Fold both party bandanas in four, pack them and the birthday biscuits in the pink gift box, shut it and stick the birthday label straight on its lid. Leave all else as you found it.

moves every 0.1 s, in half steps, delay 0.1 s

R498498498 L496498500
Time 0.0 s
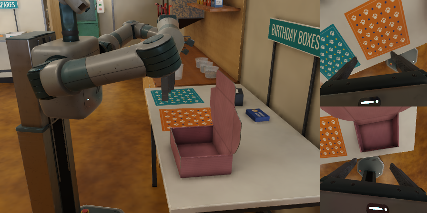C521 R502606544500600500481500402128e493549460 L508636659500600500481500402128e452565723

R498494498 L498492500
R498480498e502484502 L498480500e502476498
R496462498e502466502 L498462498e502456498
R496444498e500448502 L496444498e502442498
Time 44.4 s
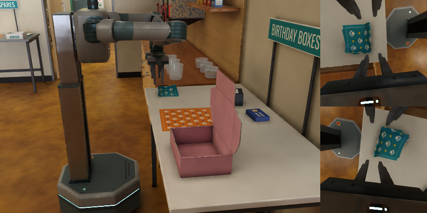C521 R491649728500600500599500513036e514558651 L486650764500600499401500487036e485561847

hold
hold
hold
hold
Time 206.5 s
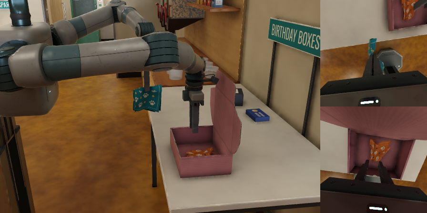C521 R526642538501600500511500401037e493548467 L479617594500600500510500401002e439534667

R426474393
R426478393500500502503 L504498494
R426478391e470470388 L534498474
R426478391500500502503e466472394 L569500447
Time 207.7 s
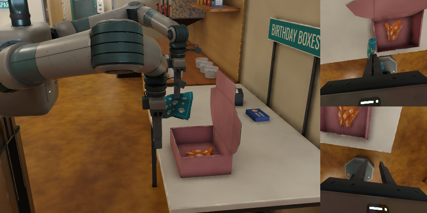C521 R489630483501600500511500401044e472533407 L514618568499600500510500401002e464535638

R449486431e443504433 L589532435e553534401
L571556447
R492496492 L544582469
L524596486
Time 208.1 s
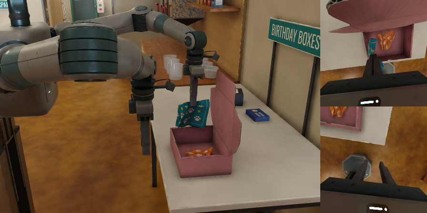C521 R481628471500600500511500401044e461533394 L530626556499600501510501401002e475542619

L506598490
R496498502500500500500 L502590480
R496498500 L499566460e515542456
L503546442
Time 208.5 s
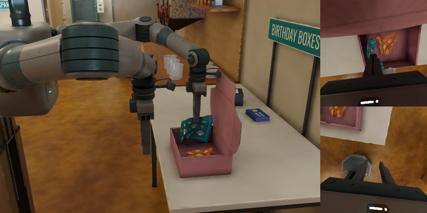C521 R481627472500600500511500401044e461533394 L531641553499600500510500401002e476551616

L505530434
L505530432
L505536436
R498498504 L505540440
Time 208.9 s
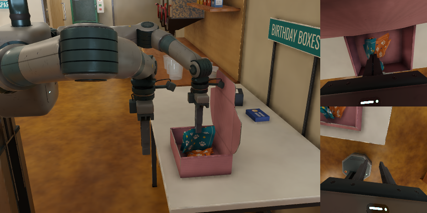C521 R481627471500600500511500401044e460533394 L532648542499600501510501401002e479556606

L505544444
L503548446
L503552452e503542438
L501554456e499538442
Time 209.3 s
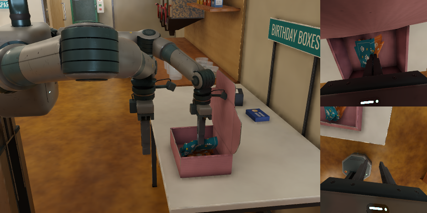C521 R482627472500600500511500401044e461533394 L534656532499600500510500401002e481562595

L501556462
L501554466500500498511
L500538476
hold
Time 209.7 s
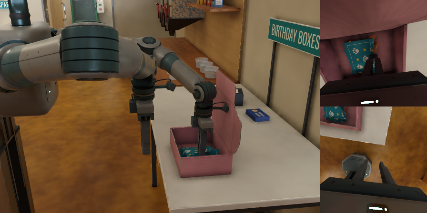C521 R482627472500600500511500401044e461533394 L534666525499600500510501401013e481569586

hold
L498496502498500500511
L498492496
L500490490
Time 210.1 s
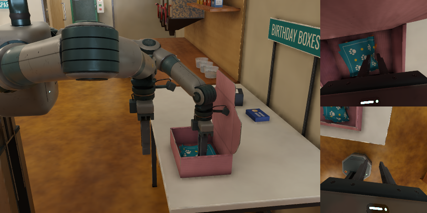C521 R481627472500600500511500401044e461533394 L534667524500600500510500401024e480571584

L498490488
hold
hold
hold
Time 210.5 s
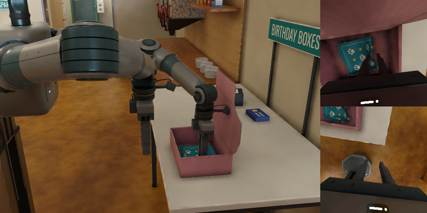C521 R482627471500600500511500401044e461533394 L535666522500600500510500401024e480571582

L498498504
hold
L498498502
R498498502 L498498504
R500498504
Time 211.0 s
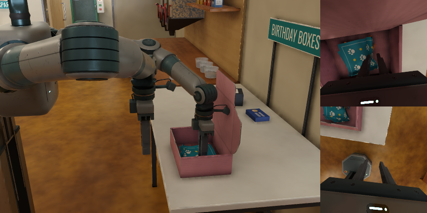C521 R482627472500600500511500401044e461533394 L535666522500600500510500401024e480571582

hold
hold
hold
hold
L498452502500500498505
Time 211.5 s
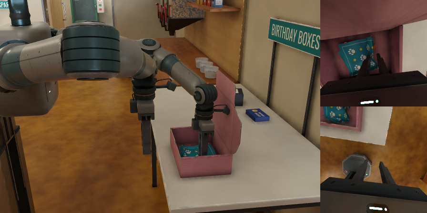C521 R482627472500600500511500401044e461533394 L535666522500600500510500401024e480571583

L498406504500500498511
R496496502 L498368508e506418522
L492368518500500500513e502418528
L483392550500504502500e499428554
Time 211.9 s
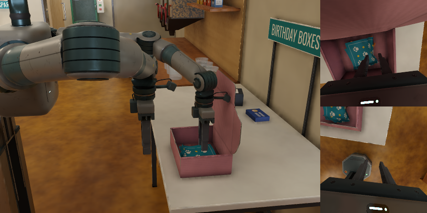C521 R482627472500600500511500401044e461533394 L535651523501600500510500401048e481563586

R498498502 L473422584500506502512e491442590
L466456617500508502500
L462478629500510502511
L460490635500512502500
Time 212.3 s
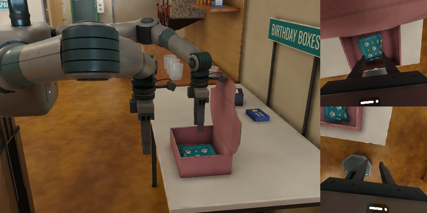C521 R482627472500600500511500401044e461533394 L531638537501600500507500400071e480551600

L458494635500512502513e466492623
L458494633500512500500e460490619
L458494633500510500511e454490615
L460494635500510500500e450492609
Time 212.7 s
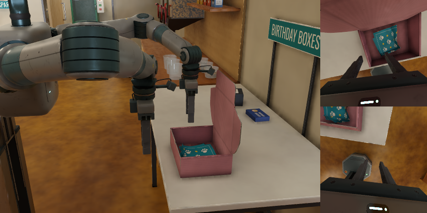C521 R482627472500600500511500401044e461533394 L524637560501600500499500400095e474548623

L464494635500512502508e447496601
L474494636500516502500e445498593
L488494636502520502503
L510496634502526500500
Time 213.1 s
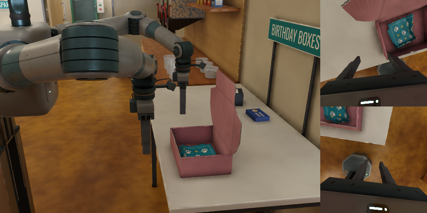C521 R482627472500600500511500401044e461533394 L519636584500600499491499400106e464546643

L530496630502532500500
L550500625500536500500
L566502617500538500500e500522506
L587506597500540500500e520524478
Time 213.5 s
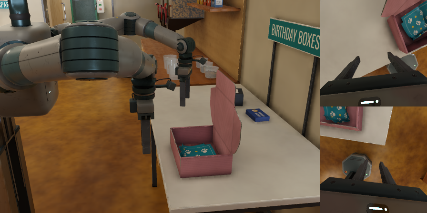C521 R482627472500600500511500401044e461533394 L525636607500600499472499404106e456549654

L597508573502540500500e541528449
L573508541502528498500e541524451
L538504515502514498500
hold
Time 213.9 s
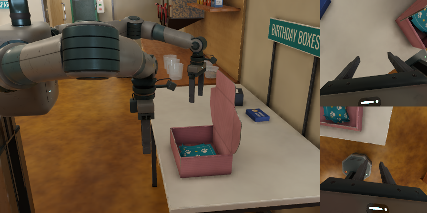C521 R482627472500600500511500401044e461533394 L539638619499600499453499412106e460553649

hold
hold
hold
hold
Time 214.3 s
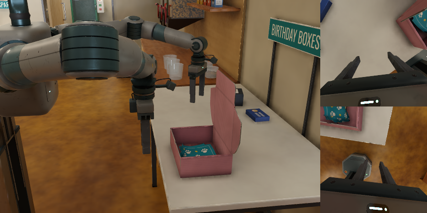C521 R482627472500600500511500401044e461533394 L540638619500600500452500412106e461553648

L500498498
L500498498
L500498498
hold
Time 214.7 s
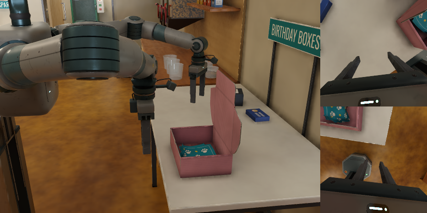C521 R482627472500600500511500401044e461533394 L540638618500600500452500412106e461553648

hold
L496498500
L494498502 B500500499
L492498506 B501501498
L492498508500498500500 B501501496
L490498510 B501502495
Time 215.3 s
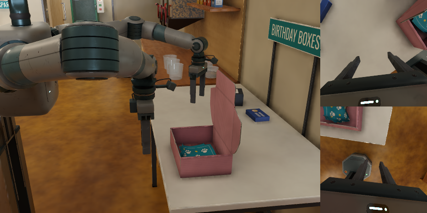C521 R482627472500600500510500401044e461533394 L540638618500600500452500412106e461553648

L486498510500496500500 B501502494
L482496512 B502503494
L480498516500496500500 B502503492
L478498520500496500500 B503503491
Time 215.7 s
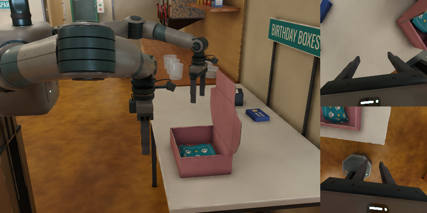C521 R481627471500600500509500400044e459533393 L540638618500600500452500412106e462553650

L476500522500494500500 B503503490
L474498522 B503503489
L472498524500494500500 B503504488
L468496526500494500500 B503505487
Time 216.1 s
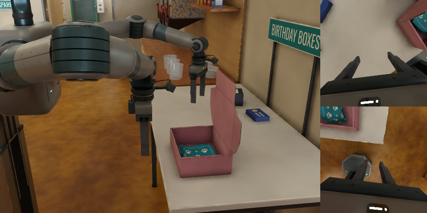C521 R481627469500600500506500400044e456533392 L541638618500600500452500412106e464552652

L466498530500492500500 B504505486
L464500533500492500500 B504505484
L463498535500492500500 B505505484
L463498535500492500500e474494530 B504506483
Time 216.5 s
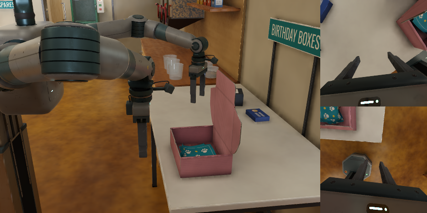C521 R480627466500600500502500400044e452533391 L540638618501600500453500412106e466552656

L459496537500492500500 B505506482
L457498539500492500500 B505507481
L455498541500492502500 B505507481
L455500543500490502500 B505507480
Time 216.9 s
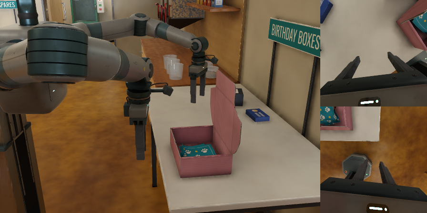C521 R478627463500600500497500400044e447533389 L540638618501600500452500412106e468551661

L453498545500490500500 B506507479
L451496543500490500500 B506507478
L451498545500490500500 B506507477
L449498547500488502500e459498541 B506508477
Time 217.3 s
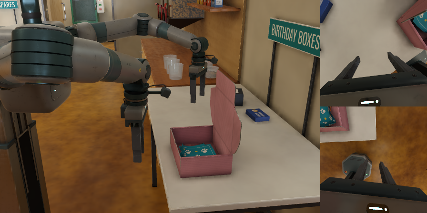C521 R476627459500600500491500400044e441533387 L540638619501600500452500412106e471551666

L447498549500488500500e459496541 B507508477
L445498551500488500500 B507508476
L445498551500488500500 B507508475
L445498549500488500500 B506508475
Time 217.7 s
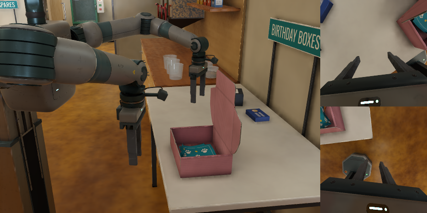C521 R474627455500600500484500401044e434533386 L541638619501600500452500412106e475550670

L443498551500488502500 B506508475
L441498553500488502500 B507509475
L441496553500488502500 B507509474
L443498553500488500500 B507509474
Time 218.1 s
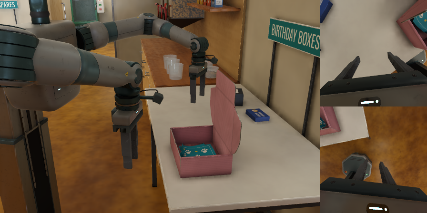C521 R471627451500600500477500403044e426533385 L540638619500600500452500412106e478552675

L441498553500488500500 B507509474
L439498553500486500500 B507509474
L439498553500486500500 B507509474
L441498553500488500500 B507509474
